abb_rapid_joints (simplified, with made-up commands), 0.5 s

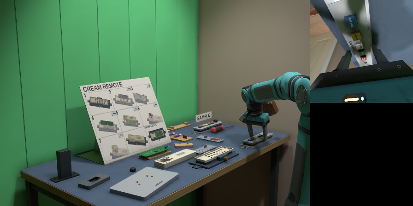R joints 48 -14 117 -15 65 54, 352 -404 30, -4 -32 -95, 99 -12 0, 62. Camera -244 1280 514, 57 -80 -18, -82 -58 -1
MoveAbsJ [48.0,-13.7,117.0,-15.4,65.2,54.0], v10, fine, tool0;
g_MoveTo 62.2;

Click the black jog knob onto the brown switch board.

MoveAbsJ [42.4,-16.8,116.3,-14.3,68.3,50.6], v100, fine, tool0;
g_MoveTo 34.2;
